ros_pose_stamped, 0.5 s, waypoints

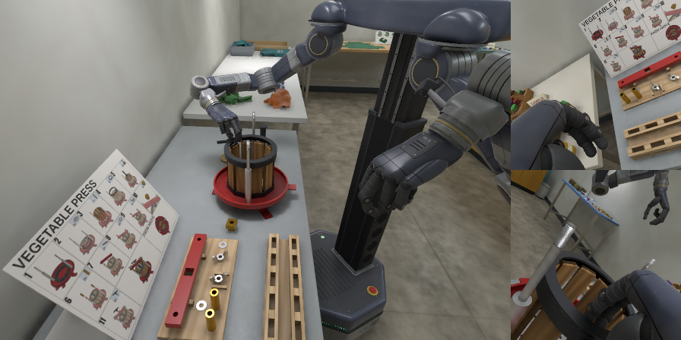R 415 -232 207, -14 34 -93, -22 91 36, 12, tips 16 31 124, 25 57 126, 7 58 126, -10 43 56, -22 42 51. L 397 379 362, 0 0 -100, -97 26 0, 23, tips 15 -28 124, 24 -66 126, 7 -66 125, -10 -40 66, -21 -39 60. Base. Camera 755 598 666, -38 -74 -55, -89 45 1
right_pose: {position: {x: 0.4148, y: -0.2321, z: 0.2069}, orientation: {x: 0.121, y: -0.975, z: -0.180, w: 0.047}}
right_gripper: {position: 0.0121}
right_thumb: {thumb_x: 0.0160, thumb_y: 0.0306, thumb_z: 0.1241}
right_index: {index_x: 0.0253, index_y: 0.0573, index_z: 0.1259}
right_middle: {middle_x: 0.0069, middle_y: 0.0582, middle_z: 0.1258}
right_ring: {ring_x: -0.0100, ring_y: 0.0427, ring_z: 0.0559}
right_little: {little_x: -0.0219, little_y: 0.0416, little_z: 0.0509}
left_pose: {position: {x: 0.3975, y: 0.3785, z: 0.3625}, orientation: {x: 0.610, y: -0.793, z: 0.001, w: 0.001}}
left_gripper: {position: 0.0231}
left_thumb: {thumb_x: 0.0153, thumb_y: -0.0282, thumb_z: 0.1239}
left_index: {index_x: 0.0243, index_y: -0.0663, index_z: 0.1257}
left_middle: {middle_x: 0.0065, middle_y: -0.0662, middle_z: 0.1250}
left_ring: {ring_x: -0.0100, ring_y: -0.0400, ring_z: 0.0658}
left_little: {little_x: -0.0212, little_y: -0.0394, little_z: 0.0597}
base: {forward: 0.0000, left: 0.0000, turn_left: 0.000}

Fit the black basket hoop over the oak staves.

right_pose: {position: {x: 0.4151, y: -0.2316, z: 0.2005}, orientation: {x: 0.121, y: -0.975, z: -0.182, w: 0.047}}
right_gripper: {position: 0.0000}
right_thumb: {thumb_x: 0.0190, thumb_y: 0.0442, thumb_z: 0.1205}
right_index: {index_x: 0.0224, index_y: 0.0462, index_z: 0.1221}
right_middle: {middle_x: 0.0059, middle_y: 0.0507, middle_z: 0.1222}
right_ring: {ring_x: -0.0102, ring_y: 0.0428, ring_z: 0.0557}
right_little: {little_x: -0.0216, little_y: 0.0416, little_z: 0.0508}
left_pose: {position: {x: 0.3975, y: 0.3784, z: 0.3625}, orientation: {x: 0.610, y: -0.793, z: 0.001, w: 0.001}}
left_gripper: {position: 0.0233}
left_thumb: {thumb_x: 0.0153, thumb_y: -0.0280, thumb_z: 0.1239}
left_middle: {middle_x: 0.0066, middle_y: -0.0663, middle_z: 0.1249}
left_ring: {ring_x: -0.0100, ring_y: -0.0400, ring_z: 0.0660}
left_little: {little_x: -0.0209, little_y: -0.0394, little_z: 0.0597}
base: {forward: -0.0001, left: 0.0001, turn_left: 0.000}
